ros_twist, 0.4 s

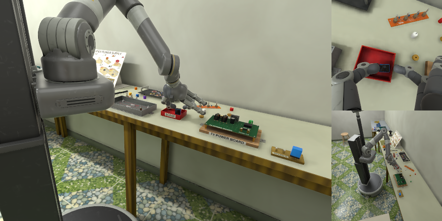R 546 85 849, 49 28 -83, 62 -78 11, 34, tips 0 -30 158, 30 124 158, 0 27 160, -30 124 158. Camera -12 -619 1171, 52 78 -36, 84 -54 5

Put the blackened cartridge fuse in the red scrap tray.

twist: {linear: {x: 0.047, y: -0.161, z: 0.101}, angular: {x: 0.27, y: 0.49, z: -0.77}}
gripper: {position: 0.034}
thumb: {thumb_x: 0.000, thumb_y: 0.000, thumb_z: 0.000}
index: {index_x: 0.000, index_y: 0.004, index_z: -0.003}
middle: {middle_x: 0.000, middle_y: 0.000, middle_z: 0.000}
ring: {ring_x: 0.000, ring_y: 0.000, ring_z: 0.000}
